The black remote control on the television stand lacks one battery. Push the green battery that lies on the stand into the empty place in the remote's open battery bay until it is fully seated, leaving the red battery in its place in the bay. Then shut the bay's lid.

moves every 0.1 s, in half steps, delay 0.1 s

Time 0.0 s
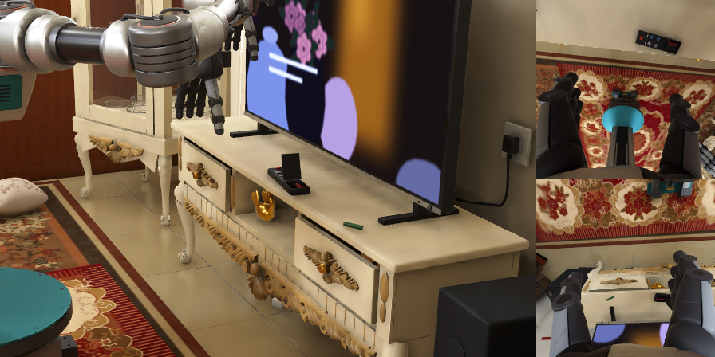C517 R469604684500600500454500589126t500425645i523574647m500574647r477574647e459557603 L483585790500600500546500411126t500576645i523426647m500426647r477426647e400524811

hold
B503500506
B510500521
B518499536
B521499542
B517499534
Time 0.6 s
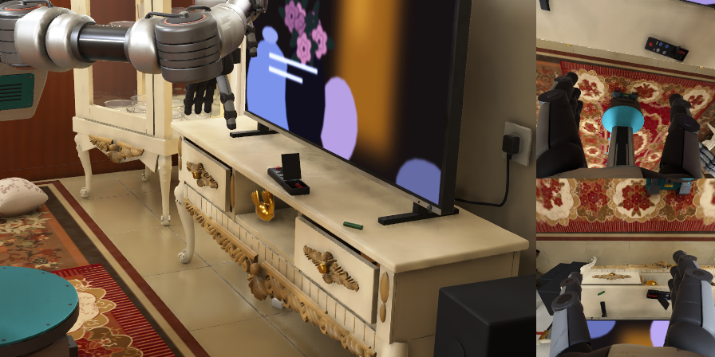C517 R475604696500600500447500585126t500425645i523574647m500574647r477574647e468557612 L482585803500600500553500415126t500576645i523426647m500426647r477426647e398524816

B508499517
hold
hold
hold
hold
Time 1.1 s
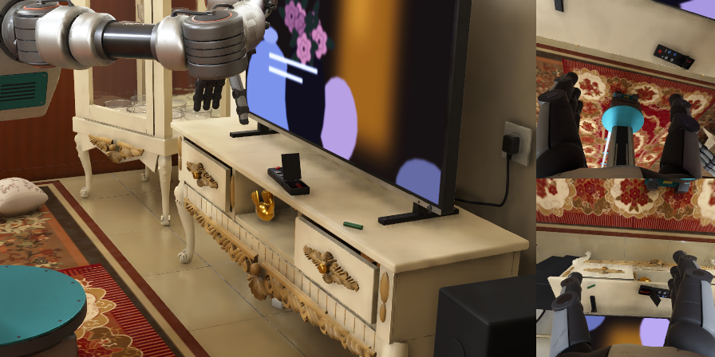C517 R478604704500600500444500583126t500425645i523574647m500574647r477574647e478557622 L480585810500600500556500417126t500576645i523426647m500426647r477426647e395524821

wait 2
Ri500502499r500502499
Ri500509496r500509496
Ri500514493r500514493
Ri500522487r500522487
hold
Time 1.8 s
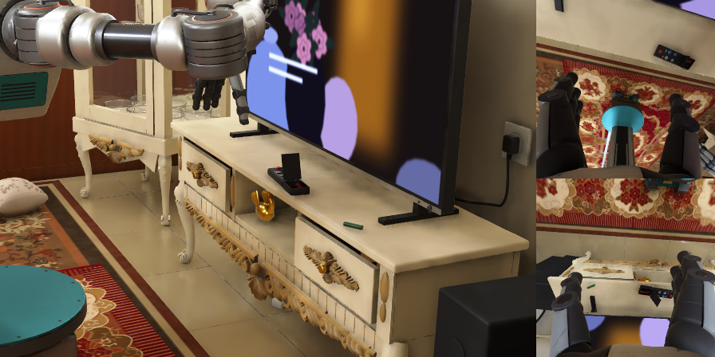C517 R478604704500600500444500583126t500425645i523581644m500574647r477581644e478557622 L480585811500600500556500417126t500576645i523426647m500426647r477426647e395524821

Ri500513491r500513491
Ri500508493r500508493
hold
Ri500503497r500503497
R506504499500496500500t500505500m500495500
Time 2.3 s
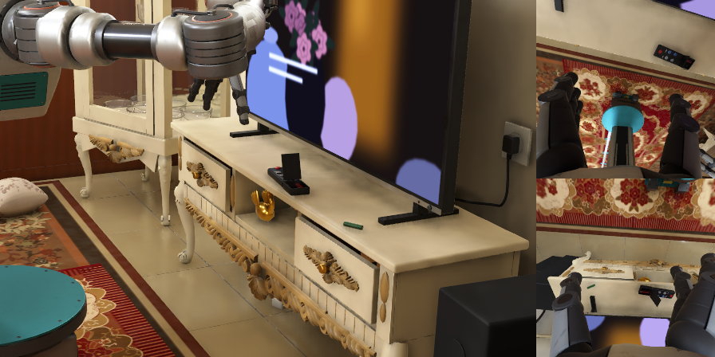C517 R478604704500600500444500583126t500424645i523601630m500574647r477601630e478557622 L480585811500600500556500417126t500576645i523426647m500426647r477426647e395524821

R519510497500486500500t500511500m500490500
R537518493500472500500t500512500i500501500m500489500r500501500
R557530490500456500500t500510499m500489499
R570538488500446500500t500508499m500489499
R576540487500442500500t500506500m500489500
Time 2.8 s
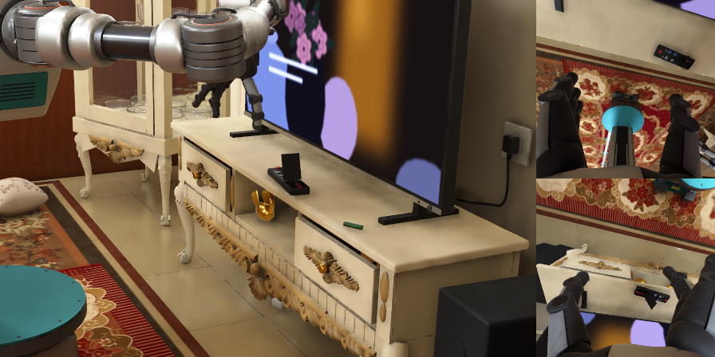C517 R486608703500600500428500569107t500436645i523604628m500561647r477604628e478559621 L480585811500600500556500417126t500576645i523426647m500426647r477426647e395524821

R581540487499438498500t500506500m500488500
R582540486501438497500t500506500m500487497
R581540487501438497500t500508499m500488493
R581542487499438498500t500508500m500487487
R581542487501438497500t500509500m500488487
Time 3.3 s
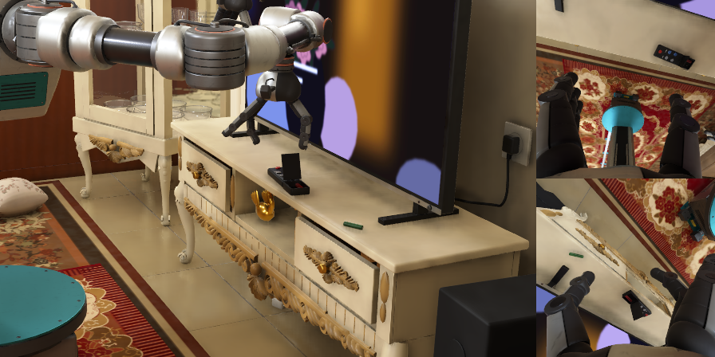C517 R508619699499600500402499518079t500445645i523603629m500542644r477603629e478563622 L480585811500600500556500417126t500576645i523426647m500426647r477426647e395524821

R581542487501438497500t500509497m500489491e509508518
R581540487501438497500t500510493m500490496e512508525
R581542487499438498500t500510490m500491499e516508532
R579546488499438498500t500510487m500494499
R577552489501438497500t500511489m500495499
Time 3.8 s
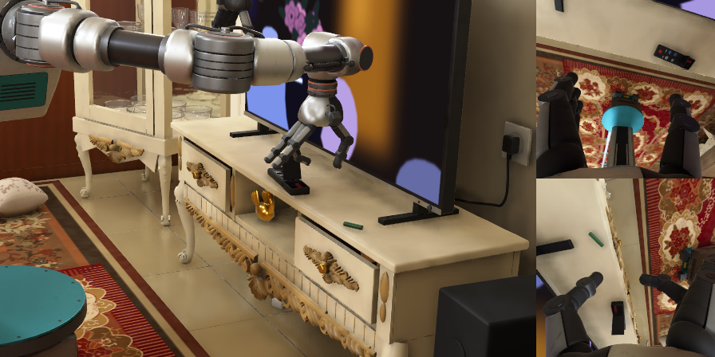C517 R528629696499600500406499466051t500458641i523603629m500526631r477603629e482566629 L480586811500600500556500417126t500576645i523426647m500426647r477426647e395525821

R569560491502442499500t500509493m500497500
R558566492501450497500t500508497
R544562494501460497500t500506500
R530544497501472497500t500507501
R518524500499484498500t500504500m500496499
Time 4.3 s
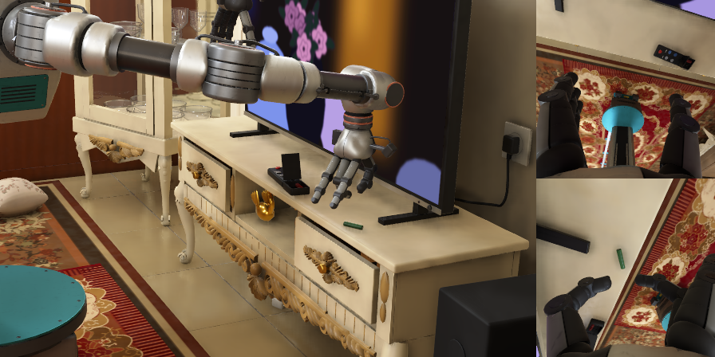C517 R547647692499600500439499421029t500473628i523603629m500520631r477603629e485573640 L480586811500600500556500417126t500576645i523426647m500426647r477426647e395525821

R507510501499494498500t500501500m500501500
Rt500501499m500498499
Rt500502500m500502500
hold
R500504500
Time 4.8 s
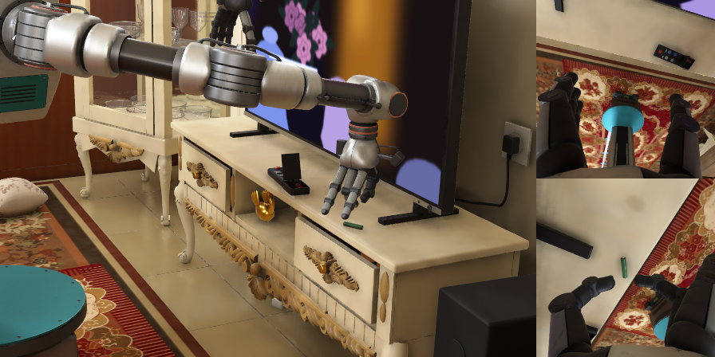C517 R549650692500600500445500417024t500477629i523603629m500519630r477603629e486575642 L480585811500600500556500417126t500576645i523426647m500426647r477426647e395525821

R501516502
R500532504
R498548505500498500500
R499550503
R499538503
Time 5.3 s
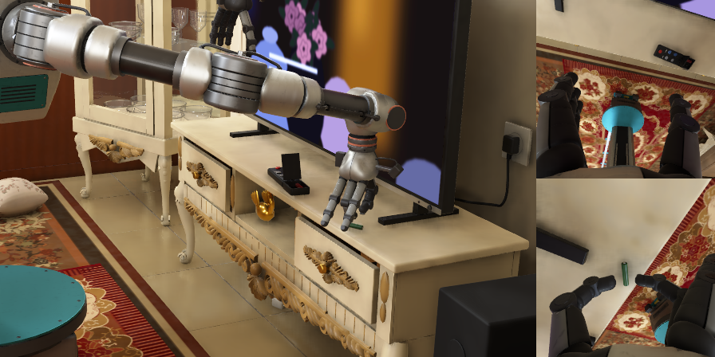C517 R549658693500600500446500416024t500478629i523603629m500520630r477603629e486578644 L480585811500600500556500417126t500576645i523426647m500426647r477426647e395525821

R499524503
hold
hold
hold
R500502500
R500508500
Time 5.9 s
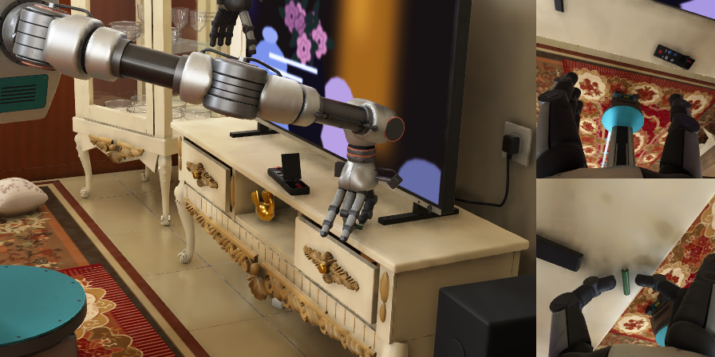C517 R549663693500600500446500416024t500478629i523603629m500520630r477603629e486581646 L480585811500600500556500417126t500576645i523426647m500426647r477426647e395525821

R500512500
R500512500
R500510500
R500500500
Rt500500501m500500501
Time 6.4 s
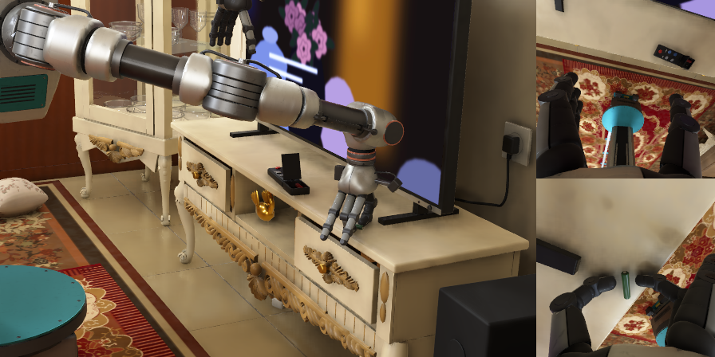C517 R549664693500600500445500416024t500478628i523603629m500520630r477603629e486582646 L480585811500600500556500417126t500576645i523426647m500426647r477426647e395525821

R500500500
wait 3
Rt500504500m500496500
Rt500505500m500495500
R500502500m500495500
Rt500504500m500495500
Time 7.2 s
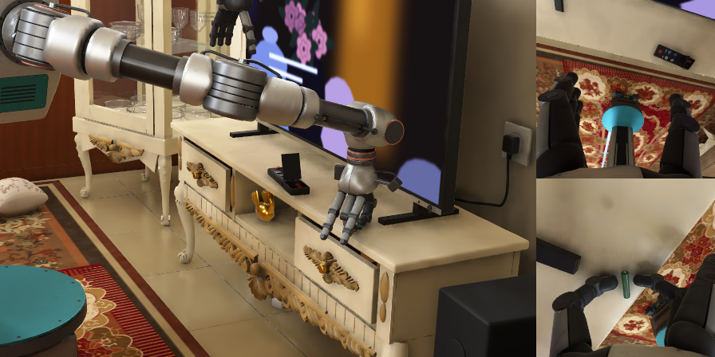C517 R549664693500600500446500416018t500481629i523603629m500517630r477603629e486582646 L480585811500600500556500417126t500576645i523426647m500426647r477426647e395525821

R500504500m500495500
Rt500503500m500495500
Rt500503500m500495500
Rt500503500m500495500
Rt500504500m500498500
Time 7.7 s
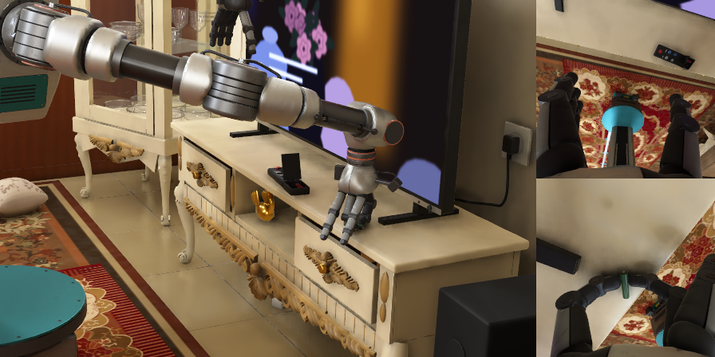C517 R549664694500600500445500416007t500485629i523603629m500510630r477603629e486582646 L480585811500600500556500417126t500576645i523426647m500426647r477426647e395525821

Rt500500499i500499501m500498499r500499501
Rt500501498i500496503m500496497r500496503
Ri500493506r500493506
R500502500t500503499i500494505m500495498r500494505
Ri500494505r500494505
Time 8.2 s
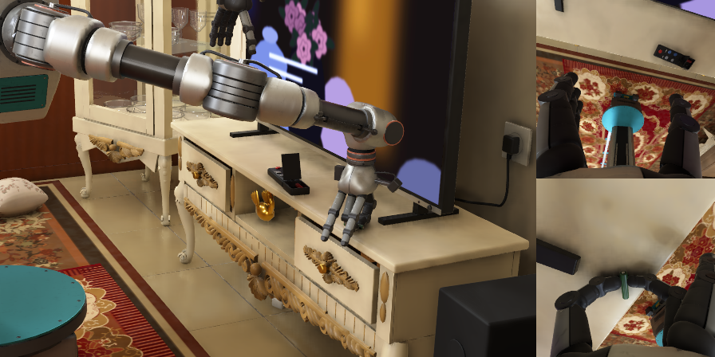C517 R549665693500600500446500416006t500485628i523598633m500509629r477598633e486582646 L480585811500600500556500417126t500576645i523426647m500426647r477426647e395525821

Ri500494505r500494505
hold
hold
R500498500
R500492500
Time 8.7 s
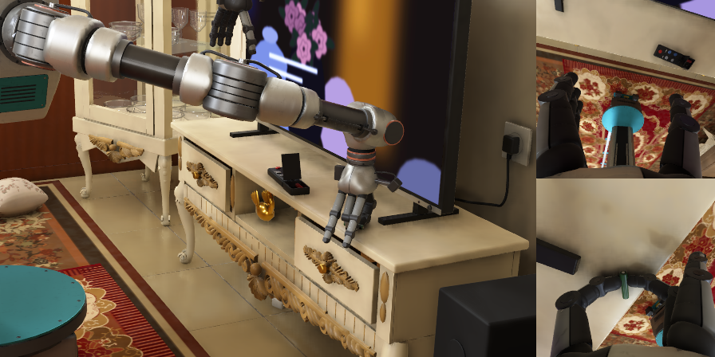C517 R549664693500600500446500416005t500486628i523590639m500509630r477590639e486582646 L480585811500600500556500417126t500576645i523426647m500426647r477426647e395525821

R500486500
R500480500
R500474500500502500500
R496466506499506498500
R483464528498514496500
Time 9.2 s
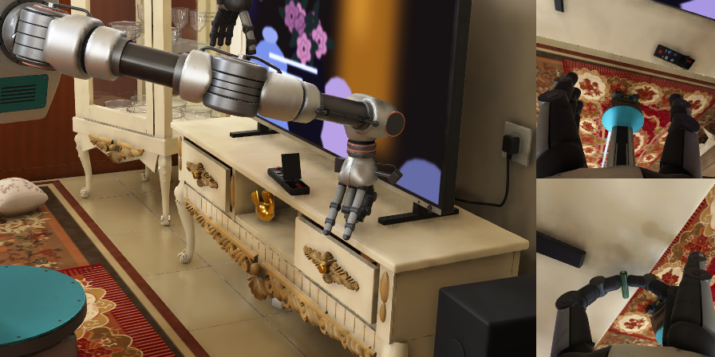C517 R549659694500600500444500417005t500486628i523590639m500509630r477590639e486580645 L480585811500600500556500417126t500576645i523426647m500426647r477426647e395525821

R468466553496522497500
R459472571494528496500
R455476580495530494500
R452478584496530495500
R452482584494530496500
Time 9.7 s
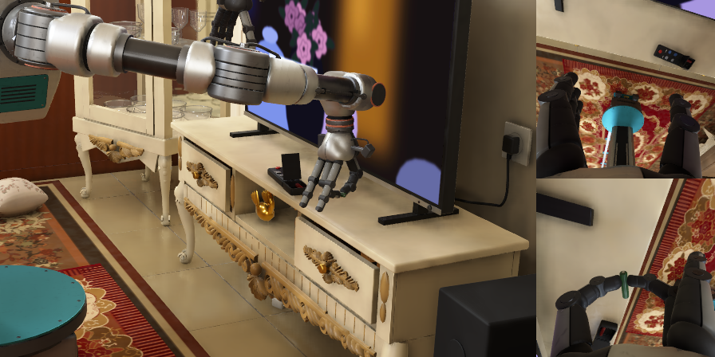C517 R539651710505600495427500432005t500486628i523590639m500509630r477590639e487575648 L480586811500600500556500417126t500576645i523426647m500426647r477426647e395525821

R454484583492530497500
R454484583494530496500
R452486584494530496500
R453492581494528496500
R456502575495524498500
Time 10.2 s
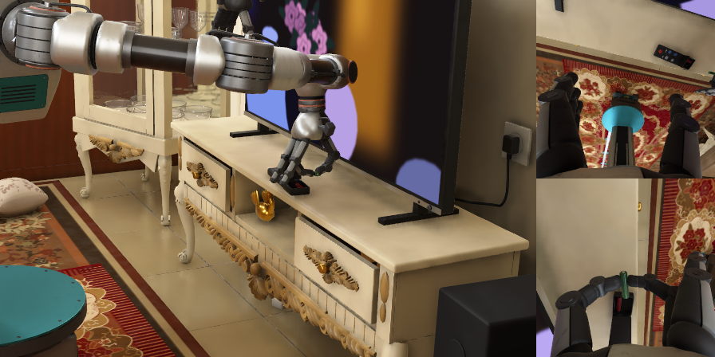C517 R526647733506599488410500455005t500486628i523590639m500509630r477590639e489573664 L480585810500600500556500417126t500576645i523426647m500426647r477426647e395525821

R462510568496520500500
R473510549497514499500
R482508531499508498500
R491504513
hold
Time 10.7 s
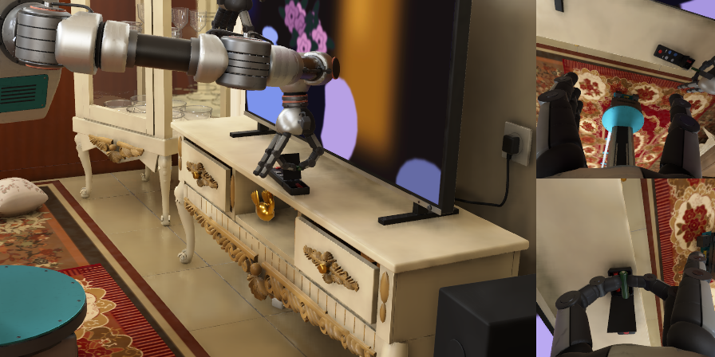C517 R518649747505599484405500469005t500486628i523590639m500509630r477590639e488575679 L480585811500600500556500417126t500576645i523426647m500426647r477426647e395525821

hold
R500504504
R497510508
R494516514
R492520520
R493524521500502500500
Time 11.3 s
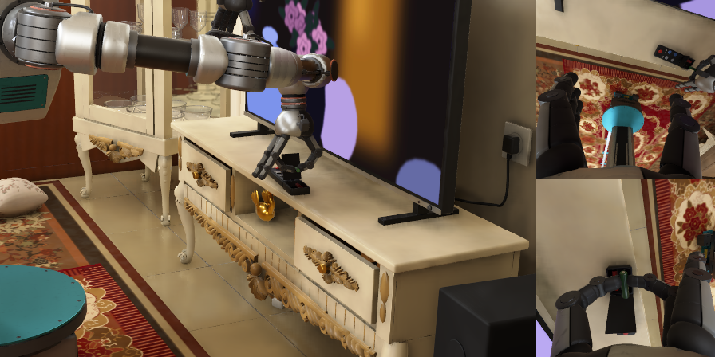C517 R518651749505599484405500468005t500486628i523590639m500509630r477590639e488576681 L480585811500600500556500417126t500576645i523426647m500426647r477426647e395525821

R494526519
R495528513
R496526506
R499520503
R500512500
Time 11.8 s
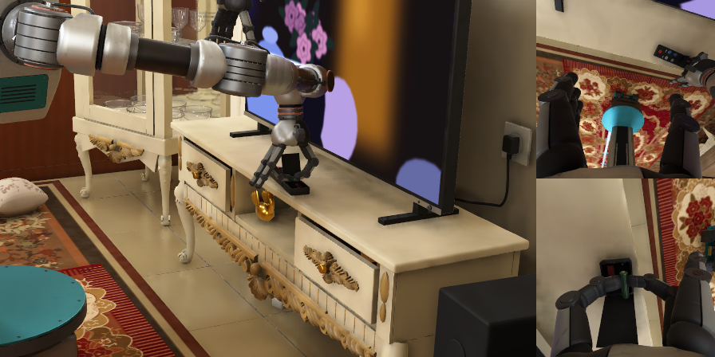C517 R516657753505599484405500469005t500486628i523590639m500509630r477590639e486580687 L480585811500600500556500417126t500576645i523426647m500426647r477426647e395525821

R500506500
hold
hold
hold
Rt500502499m500498499
Rt500499500i500501500m500499500r500501500
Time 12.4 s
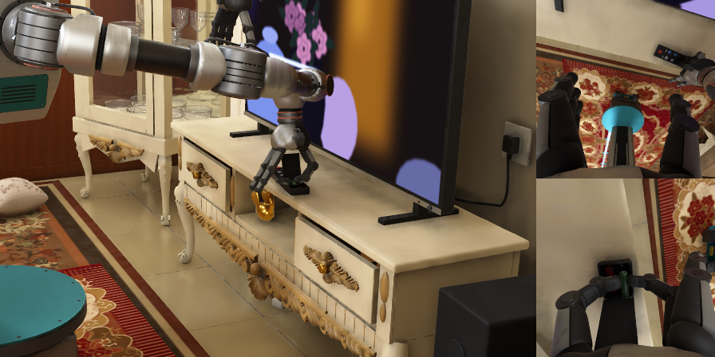C517 R516659753505599484405500469005t500486628i523590639m500509630r477590639e486581687 L480585811500600500556500417126t500576645i523426647m500426647r477426647e395525821

Rm500501500
Rt500498500m500502500
Rt500498500i500500501m500503500r500500501
Rt500497500i500504497m500505500r500504497
Rt500499500i500508494r500508494
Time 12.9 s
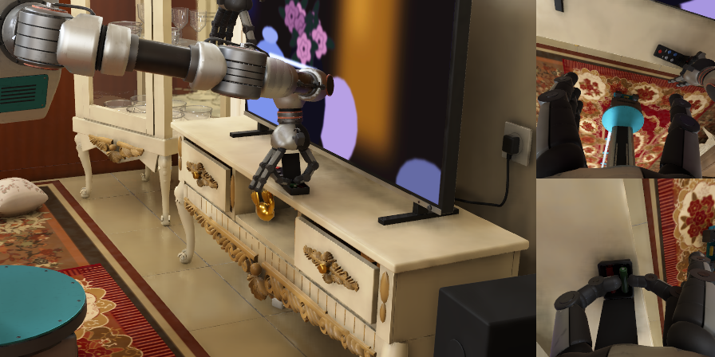C517 R516659753505599484405500469009t500484629i523591639m500511630r477591639e486581687 L480585811500600500556500417126t500576645i523426647m500426647r477426647e395525821

Ri500505496m500503500r500509493
hold
Ri500504497r500507494
Ri500505496
hold
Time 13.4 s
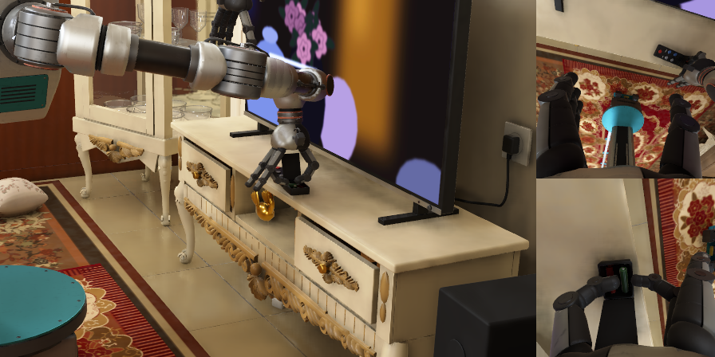C517 R516659753505599484405500469014t500483629i523594637m500515630r477599632e486581687 L480585811500600500556500417126t500576645i523426647m500426647r477426647e395525821

Ri500504497
Ri500504497
Ri500504496r500501499
R500494500t500494500i500504497m500506500
R500482500t500489500i500504496m500512500
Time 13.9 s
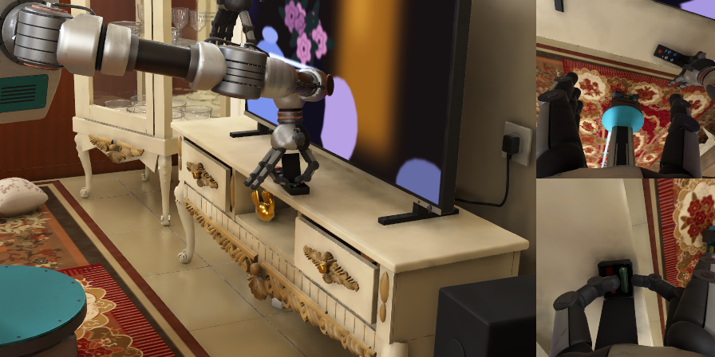C517 R516659753505599484405500469014t500483629i523599632m500515630r477602630e486581687 L480585811500600500556500417126t500576645i523426647m500426647r477426647e395525821

R499474498500492500500t500484501m500516500r500502498
R499476498501476502500t500483507i500502498m500518508
R502482495503460505500t500483513m500518515
R505486491501450506500t500482514m500518514
R505486488501444506500t500487510
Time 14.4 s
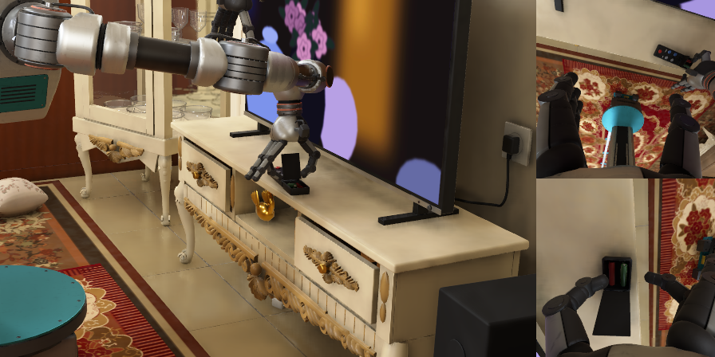C517 R516654753506599485409499458049t500467632i523603629m500534635r477601631e487578684 L480585811500600500556500417126t500576645i523426647m500426647r477426647e395525821

R505484487502442508500e506484477
R506484484502442508500
R505488487502442508500
R506488486502444508500
R506490486502444508500t500500499
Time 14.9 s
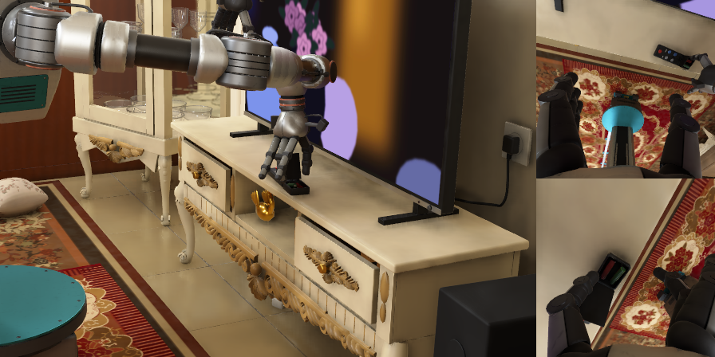C517 R518650749506599490449495414080t500451645i523603629m500548646r477601631e489575677 L480585811500600500556500417126t500576645i523426647m500426647r477426647e395525821

R506492484501442506500
R506496481499442507500t500499500
R506500481496442506500
R506502481496442506500
R506502486496450506500
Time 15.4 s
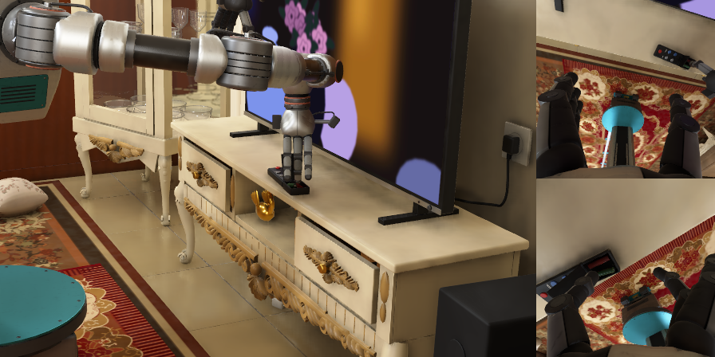C517 R519648744504600493502493400080t500450645i523603629m500548646r477601631e489574672 L480585811500600500556500417126t500576645i523426647m500426647r477426647e395525821

R504502489497466504500
R502500495499480503500
R501500497
hold
R500500500
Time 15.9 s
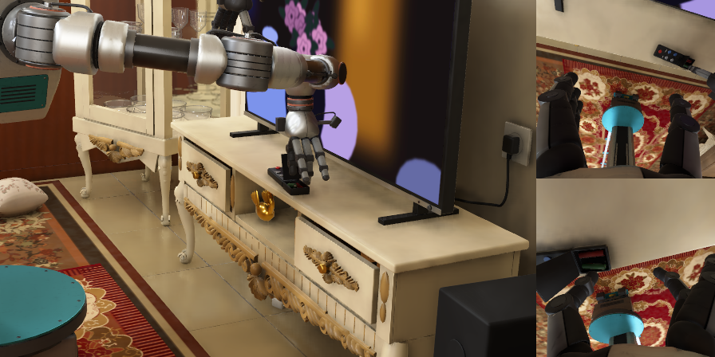C517 R520649742503600492531492405081t500450645i523603629m500548646r477601631e489574671 L480585811500600500556500417126t500576645i523426647m500426647r477426647e395525821

hold
R502504499
R502512499
R502516499
R503516501
R501516502
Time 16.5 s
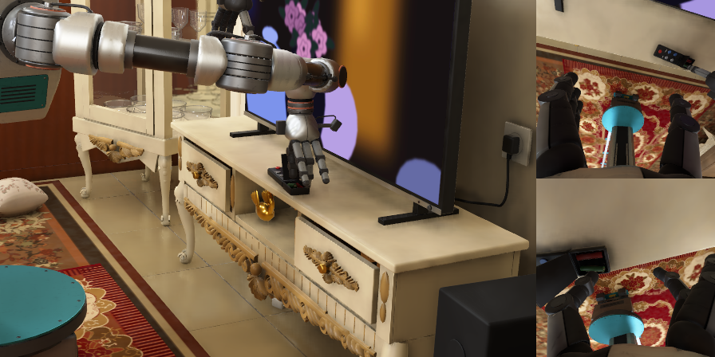C517 R520650742503600492531491405081t500450645i523603629m500548646r477601631e489575671 L480585811500600500556500417126t500576645i523426647m500426647r477426647e395525821

R500516500
R500514500
R500514500
R499518498
R499522494
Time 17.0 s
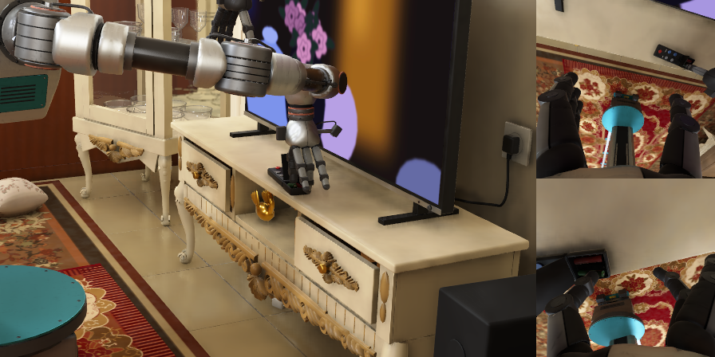C517 R521654742503600493531492405080t500450645i523603629m500548646r477601631e489577672 L480585810500600500556500417126t500576645i523426647m500426647r477426647e395525821

R498526492
R498528492
R498528492
R497532490
R497534490493498499500t500501501
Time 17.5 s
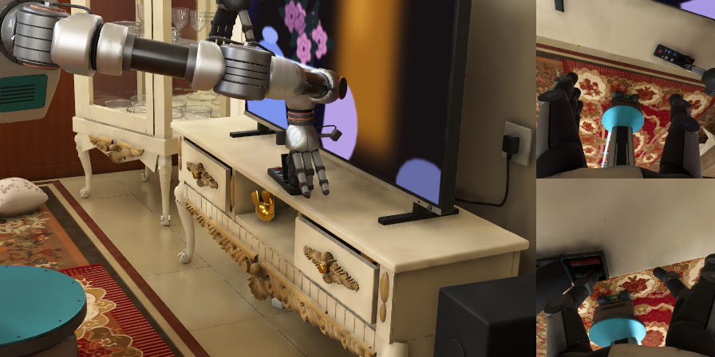C517 R521656741502600495530494405081t500450644i523603629m500548646r477601631e489578670 L480585810500600500556500417126t500576645i523426647m500426647r477426647e395525821

hold
Rt500502502
Rt500503502
hold
R496526497t500504502
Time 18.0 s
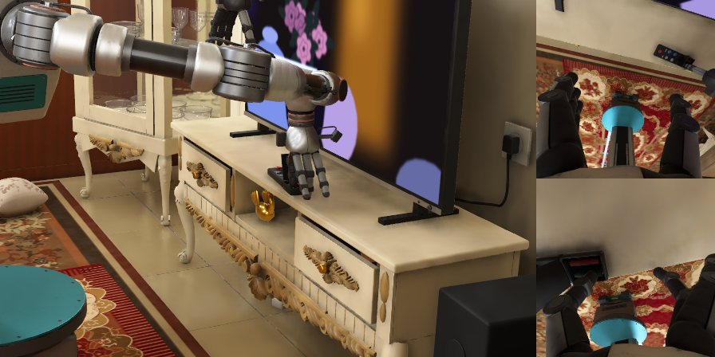C517 R521656741502600498530497405082t500449644i523603629m500548646r477601631e489579668 L480585810500600500556500417126t500576645i523426647m500426647r477426647e395525821

R497516499
R498502501t500504502
R499488503
R500468509
R503448519t500500499
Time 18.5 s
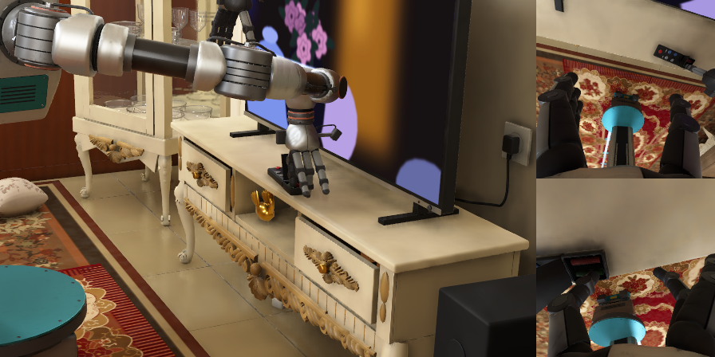C517 R520655741502600494531494405079t500452646i523603629m500548646r477601631e489578670 L480586811500600500556500417126t500576645i523426647m500426647r477426647e395525821

R501440529t500498499
R500438536
R497444544
R488456553
R483476553
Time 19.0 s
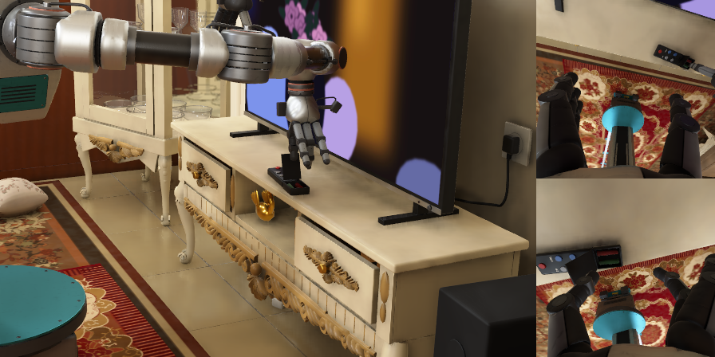C517 R520640750503600492531492405080t500451645i523603629m500548646r477601631e489570677 L480585811500600500556500417126t500576645i523426647m500426647r477426647e395525821

R484494550
R488512539
R492528524
R498532505
R503526488
